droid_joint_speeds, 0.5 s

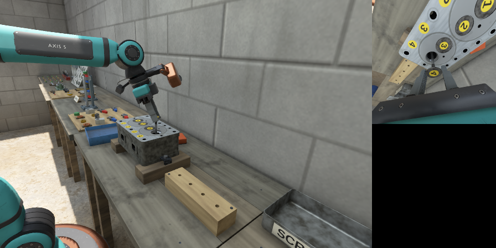R joints 9 -22 117 -12 67 33, 490 -112 1001, 29 -24 -93, 64 77 0, 37. Camera 114 -705 1233, 62 70 -35, 76 -66 3

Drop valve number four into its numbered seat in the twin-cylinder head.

[0.00, 0.00, 0.10, -0.01, -0.10, 0.02, 0.44]
